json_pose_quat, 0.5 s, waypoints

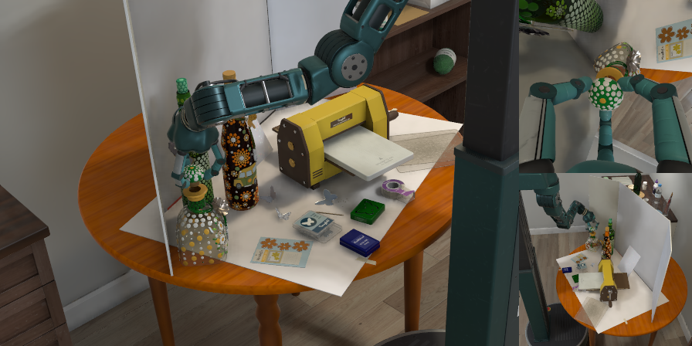R 355 413 204, 25 -3 -97, -96 15 -25, 39, tips 0 -29 151, 23 13 150, -25 14 151. Camera -858 1169 1074, 68 -52 -53, -64 -76 -8
{"arm": {"position": [0.355, 0.413, 0.204], "rotation": [0.085, -0.645, 0.754, -0.095], "gripper": 0.039, "thumb": [0.000, -0.029, 0.151], "index": [0.023, 0.013, 0.150], "middle": [-0.025, 0.014, 0.151]}}

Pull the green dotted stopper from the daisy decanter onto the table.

{"arm": {"position": [0.347, 0.409, 0.211], "rotation": [0.078, -0.644, 0.756, -0.092], "gripper": 0.024, "thumb": [0.000, -0.006, 0.141], "index": [-0.002, -0.002, 0.136], "middle": [0.002, -0.002, 0.137]}}
